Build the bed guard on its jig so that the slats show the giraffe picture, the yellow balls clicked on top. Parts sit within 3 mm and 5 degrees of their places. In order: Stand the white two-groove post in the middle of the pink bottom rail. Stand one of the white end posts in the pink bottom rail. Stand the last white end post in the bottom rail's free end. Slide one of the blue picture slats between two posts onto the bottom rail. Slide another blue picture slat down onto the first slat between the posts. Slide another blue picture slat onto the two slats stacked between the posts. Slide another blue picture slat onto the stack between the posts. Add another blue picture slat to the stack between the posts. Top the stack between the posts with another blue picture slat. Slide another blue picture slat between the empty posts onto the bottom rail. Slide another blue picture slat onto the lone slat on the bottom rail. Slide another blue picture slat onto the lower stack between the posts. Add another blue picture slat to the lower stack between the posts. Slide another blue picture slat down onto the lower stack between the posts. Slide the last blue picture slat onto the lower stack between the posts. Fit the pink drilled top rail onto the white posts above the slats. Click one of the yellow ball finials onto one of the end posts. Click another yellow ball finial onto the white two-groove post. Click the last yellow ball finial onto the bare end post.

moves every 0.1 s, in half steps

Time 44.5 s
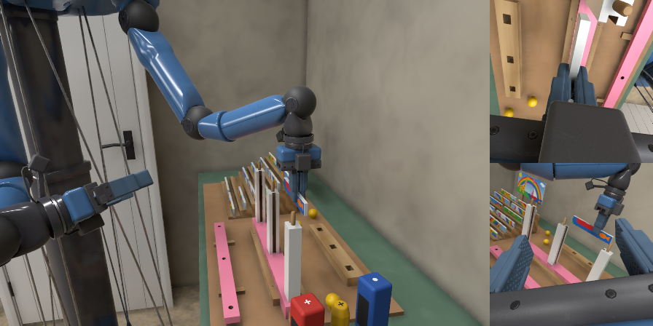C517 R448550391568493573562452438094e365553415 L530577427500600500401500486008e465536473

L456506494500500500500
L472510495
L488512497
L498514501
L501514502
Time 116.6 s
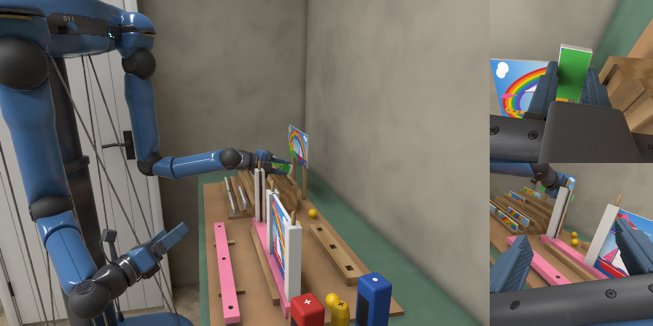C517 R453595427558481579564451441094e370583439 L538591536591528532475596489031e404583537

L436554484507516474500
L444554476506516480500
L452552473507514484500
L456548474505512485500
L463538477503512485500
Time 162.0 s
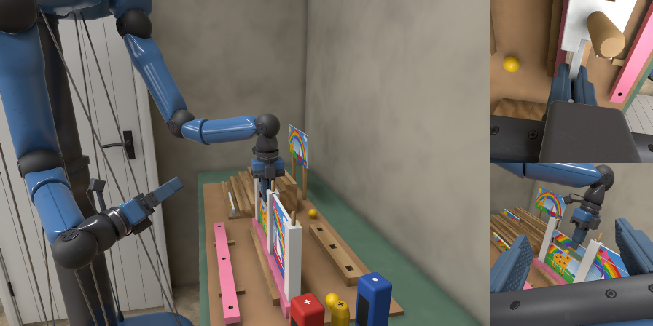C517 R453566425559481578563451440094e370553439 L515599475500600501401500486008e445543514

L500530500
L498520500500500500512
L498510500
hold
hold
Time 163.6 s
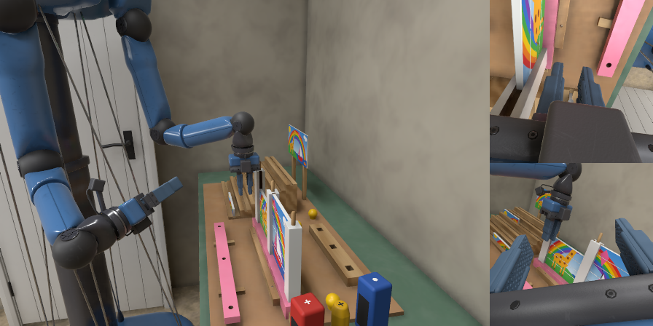C517 R453566425559481578563451440094e370553439 L497599492501600500401501486020e424551528

L465540578
L467546592
L470552606
L473554611
L474556613
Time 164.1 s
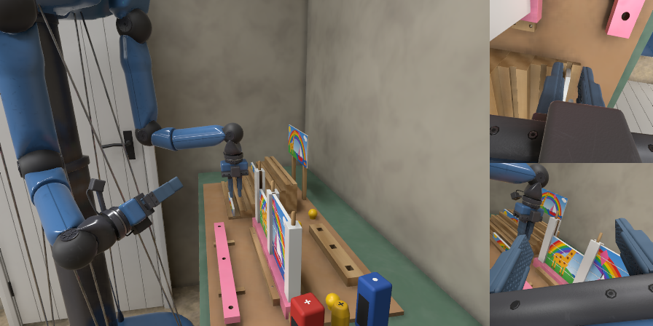C517 R453566425559481578563451440094e370553439 L487613521500600500401500486020e408553536

L475556611
L476552605
L482540583
L487528556
L495514527
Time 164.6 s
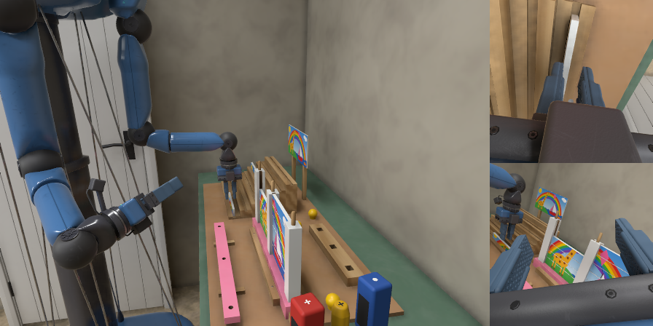C517 R453566425559481578563451440094e370553439 L481625546500600500401500486020e403553535

L500504508
hold
hold
hold
L506520501
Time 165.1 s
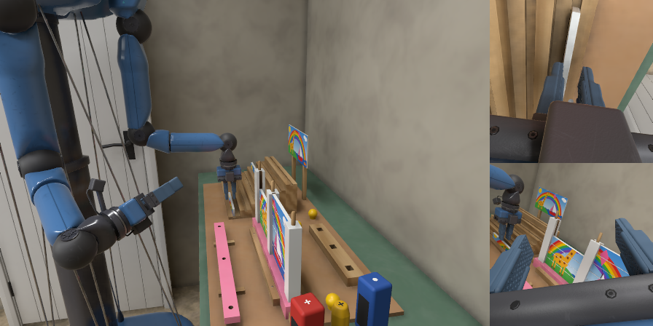C517 R453566425559481578563451440094e370553439 L481626547500600500401500486020e403553535

L511538502498500500500
L507542503
L504534501
L500522500
L498510498
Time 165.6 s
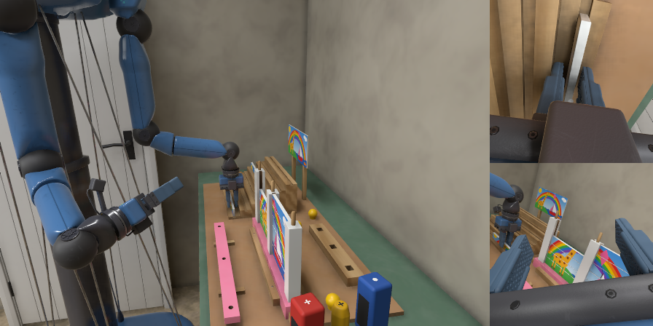C517 R453566425559481578563451440094e370553439 L483635547500600499401500486020e407553535

hold
L500500500
L500498500500500500480
hold
L500500500
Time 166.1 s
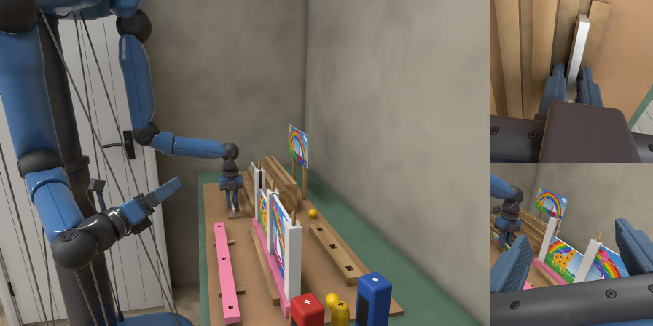C517 R453566425559481578563451440094e370553439 L482636547500600500401500486010e407553535

hold
hold
hold
L500470500
L506438501
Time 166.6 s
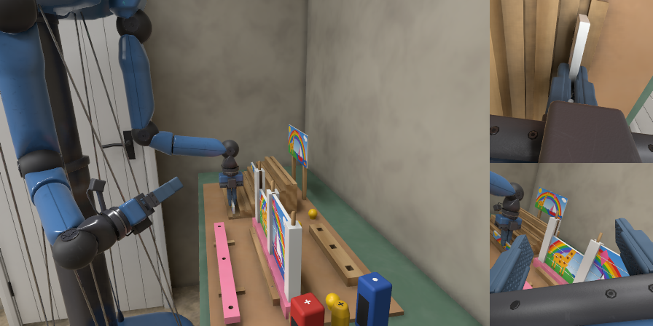C517 R453566425559481578563451440094e370553439 L483631547500600500401500486008e406553535

L524420497
L546412495
L570410494
L584412491
L589412484500500500500
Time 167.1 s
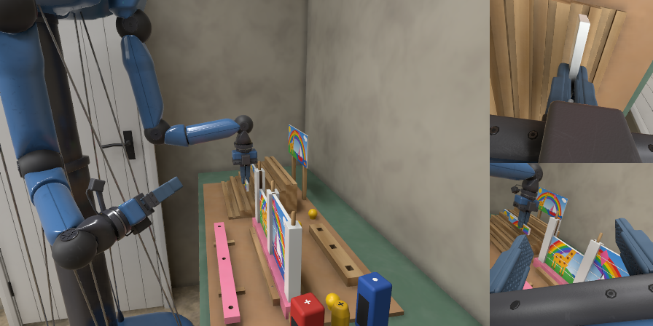C517 R453566425559480578563451440094e370553439 L497609545500600500401500486008e418553537

L585414475
L575420455
L566428432
L551442408
L536454393
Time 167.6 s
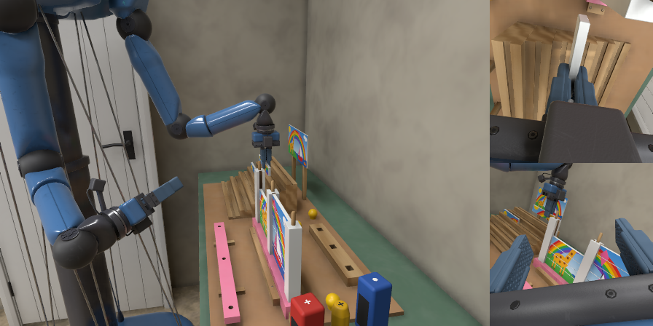C517 R453566425559481578563451440094e370553439 L517589530500600500401500486008e439548534

L526464385
L519472382
L517474380
L517474380
L518474384
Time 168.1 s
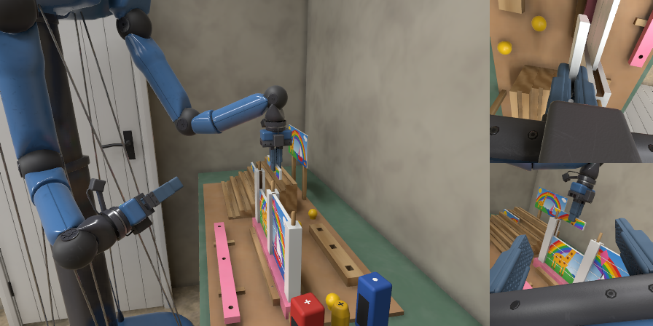C517 R453566425559481578563451440094e370553439 L523579494500600500401500486008e450542522

L515476393
L511482420
L506488450
L505492473
L502496487
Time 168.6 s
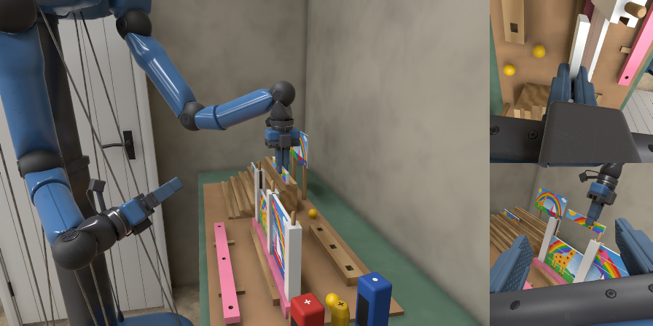C517 R453566425559480578563451440094e370553439 L526576477500600500401500486008e456536512

L501498494
hold
hold
hold
L475504499
